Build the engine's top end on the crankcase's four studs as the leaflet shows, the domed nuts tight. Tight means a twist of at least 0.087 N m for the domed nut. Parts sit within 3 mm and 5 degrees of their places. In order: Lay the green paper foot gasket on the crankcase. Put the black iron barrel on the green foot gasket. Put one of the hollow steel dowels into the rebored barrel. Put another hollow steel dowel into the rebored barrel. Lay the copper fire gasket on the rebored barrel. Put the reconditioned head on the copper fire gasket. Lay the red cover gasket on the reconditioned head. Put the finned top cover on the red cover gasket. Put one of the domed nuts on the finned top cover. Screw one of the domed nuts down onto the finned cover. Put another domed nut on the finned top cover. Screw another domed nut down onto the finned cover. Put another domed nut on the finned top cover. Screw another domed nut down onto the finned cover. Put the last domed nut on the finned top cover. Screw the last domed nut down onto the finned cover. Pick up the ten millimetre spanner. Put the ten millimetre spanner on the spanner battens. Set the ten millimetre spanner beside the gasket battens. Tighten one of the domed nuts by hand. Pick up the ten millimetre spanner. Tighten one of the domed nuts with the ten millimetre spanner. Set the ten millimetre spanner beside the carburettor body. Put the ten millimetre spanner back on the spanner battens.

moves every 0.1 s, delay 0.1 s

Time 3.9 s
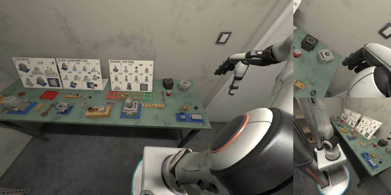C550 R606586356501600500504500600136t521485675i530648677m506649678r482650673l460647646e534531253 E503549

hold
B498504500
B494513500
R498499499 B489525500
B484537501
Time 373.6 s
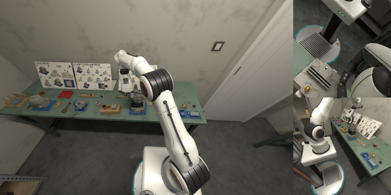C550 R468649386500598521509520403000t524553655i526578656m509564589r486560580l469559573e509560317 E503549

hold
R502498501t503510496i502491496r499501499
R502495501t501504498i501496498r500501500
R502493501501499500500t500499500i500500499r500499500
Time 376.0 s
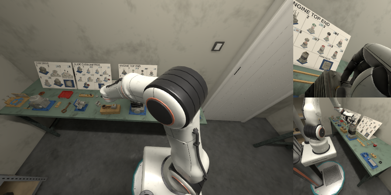C550 R471646387513595527539470587005t524548654i525586657m509562605r486557594l469556584e517537282 E503549

R502506498500467501500
R502504497500480501500
hold
hold
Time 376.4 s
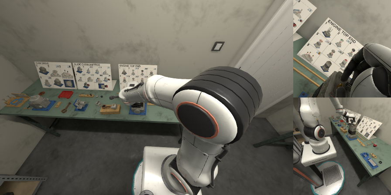C550 R470649387500595530497470595005t524548654i525586657m509562605r486557594l469556584e528533275 E503549

R501499499500500501500
hold
hold
R501501500t500503500i500497500
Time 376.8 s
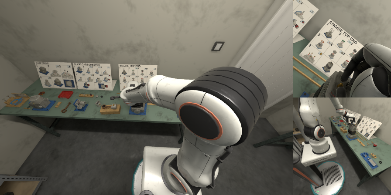C550 R470649387499595530496470595005t524548654i525586656m509562606r486557594l469556584e528533275 E503549

R500502500t500505500i500495500
Ri500495500
R501501500500501500500i500495500
Rt501503501i501495500
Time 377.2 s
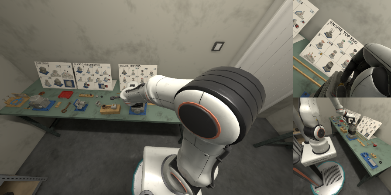C550 R470649387499595530496470595000t524552654i526582657m509562605r486557594l469556584e528533275 E503549

R501500500501503500500i501495500
R500500500501515500500t501499500i501494500
R499501500500528500500t501502498i500497498m500500499
R498501500500536500500t501508496i501494496m500500496r500500497l501500497
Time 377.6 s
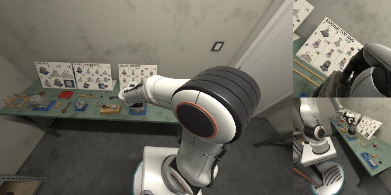C550 R470649387502595531506469595000t524552656i527577657m509562606r486557594l469556584e526533276 E503549

R498501499500539499500t502513494i502491494m500499495r500500496l501501496
R498501499500540499500m500500495r500500496
R498501500499541499500m500500495r500500496l501501496
R498501501499542499500i501490494m500500495r500500496
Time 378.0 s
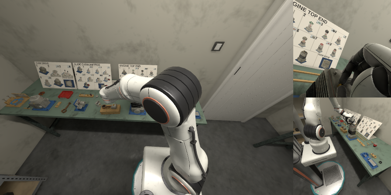C550 R470649387517595525556470577000t523551655i528576657m509562601r486557590l470557581e510540286 E503549

R499501501499540500500m500500496r500500496l500501497
R499501501499538501500m500500496r500501496l500501497
R500501501499538504500m500500496r500501496l500501497
R501502501499542511500
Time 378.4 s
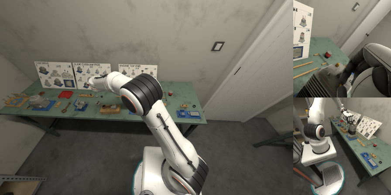C550 R470649386527596510590471532000t522552655i527577657m509562596r486557585l470558577e496555301 E503549

R502503501500546517500m500501496r499501497l500501497
R501503501503548517500
R500503500504549514500
R500502500505548511500t505512495m500501498r500502498l500500499
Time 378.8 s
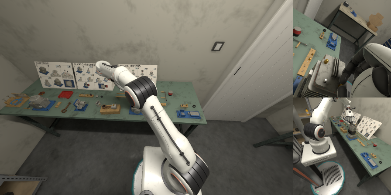C550 R469649385509600499594491468000t522552655i527577656m509563591r486558581l469559573e496567315 E503549

R500502500506546509500
R499501499508539507500
R500501499509533507500
R500501499510531507500
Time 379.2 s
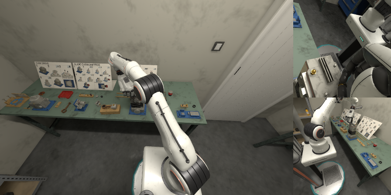C550 R468649386498600508554508416000t523553655i527578656m509564589r486560580l469559572e503567320 E503549

R500501500508533505500
R500501501506531503500
R500501501503519502500
hold
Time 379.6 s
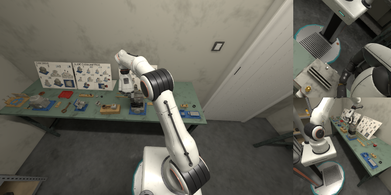C550 R468649386499598521509521403000t524553655i527578656m509564589r486560580l469559572e510559317 E503549

hold
R501498501t502510496i501490496r499501499
R501495501t501504498i500495498r500501500
R501493501t500499500i500500499r500499500
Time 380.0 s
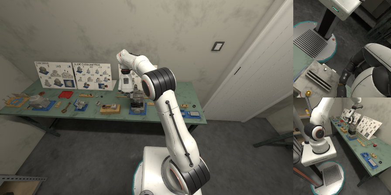C550 R468649386500598521503521402000t524553655i527578657m509564589r486560580l469559572e511558316 E503549

R501493500500495500500t500498500i501500499r500499500
R502494500497481500500t500496501i501501499
R502497500494468499500t500495500i500504499m500499502r500500501l500499501
R501499500491463497500t500495500i499506500m500499506r500499505l501498504
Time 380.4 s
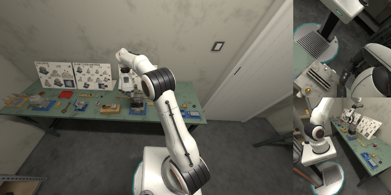C550 R468647386497598519516520403000t524552655i527579657m509564589r486560580l469559572e510559317 E503549

R500500499490464494500t500497500m500499508
R500501499491465492500t500499500i499503500m500500509r500496506l502497505
R500502499492459491500i499501500m500500509r500499508l501498507
R501502499493452490500m500499508
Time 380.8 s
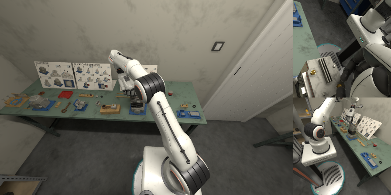C550 R469647386496600504565505424005t524548655i526585657m509562597r486558585l469557577e502567319 E503549

R500500498495448486500m500500503r500501505l500501504
R500497498497447483500m500500503r500500503l500500502
R500497497499448483500l500500502
R501497497502452485500
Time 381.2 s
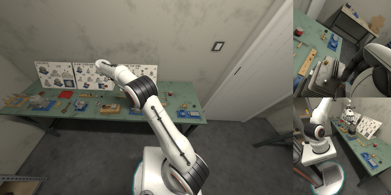C550 R470647385514599498598486489005t524548655i526585657m509562603r486557592l470556583e495564311 E503549

R501497498504456490500
R501498498503458495500
R502498498502460499500
R502498497501461501500
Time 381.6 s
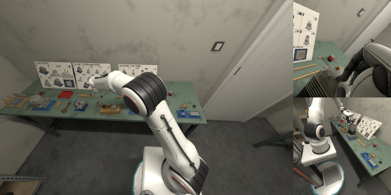C550 R471647387526595516580470552005t524548655i526585657m509562605r486557593l470555584e501549295 E503549

R502498497500461501500
R503499498501461501500
R503501499501461502500
R502505499500463502500
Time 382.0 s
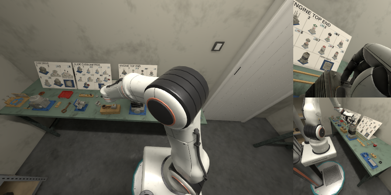C550 R471647387513595528538469588005t524548655i526585657m509562605r486557593l470555584e517537282 E503549

R502506498500468501500
R501504497500481501500
R501500497
Rl501500500
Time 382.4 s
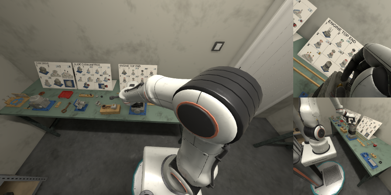C550 R470649387500595530497470595004t524548654i526586657m509562605r486557594l469555585e528533275 E503549

R501500499500500501500
hold
hold
hold
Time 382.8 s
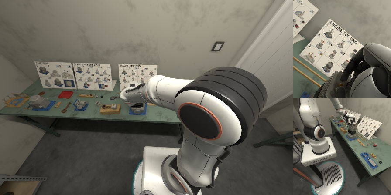C550 R470649387499595530496470595005t524548654i526586657m509562605r486557594l470555585e528533275 E503549

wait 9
R501501500t500502500i500497500
R501502500t500505500i500495500
Ri500495500
R501501500500501500500i500494500
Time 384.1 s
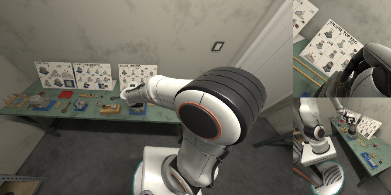C550 R470649387499595530496470595002t524550654i526583657m509562605r486557594l470555585e528533275 E503549

Rt500502501i500494500
R501501500501503500500t500503500i500494499
R500501500501515500500i501495499
R499501500500528500500t501502498i501497498m499499499
